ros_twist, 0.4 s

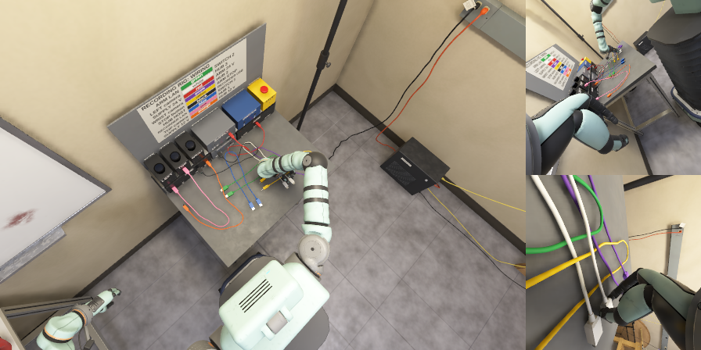R 347 -481 12, -57 -1 -82, 2 -100 0, 6, tips 13 25 105, 13 51 106, 5 37 62. L 412 369 236, 0 0 -100, -26 97 0, 13, tips 13 -22 104, 13 -57 105, 5 -37 62. Base. Camera 158 -14 1304, 22 -27 -94, -68 -73 6

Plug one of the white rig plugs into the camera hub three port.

right_twist: {linear: {x: 0.004, y: 0.002, z: 0.012}, angular: {x: 0.00, y: 0.00, z: 0.02}}
right_gripper: {position: 0.000}
right_thumb: {thumb_x: 0.003, thumb_y: 0.020, thumb_z: -0.008}
right_index: {index_x: 0.003, index_y: -0.016, index_z: -0.009}
right_middle: {middle_x: 0.000, middle_y: 0.000, middle_z: -0.011}
left_twist: {linear: {x: 0.000, y: 0.000, z: 0.000}, angular: {x: 0.00, y: 0.00, z: 0.00}}
left_gripper: {position: 0.013}
left_thumb: {thumb_x: 0.000, thumb_y: 0.000, thumb_z: 0.000}
left_index: {index_x: 0.000, index_y: 0.000, index_z: 0.000}
left_middle: {middle_x: 0.000, middle_y: 0.000, middle_z: 0.000}
cmd_vel: {linear: {x: 0.000, y: 0.000}, angular: {z: 0.000}}
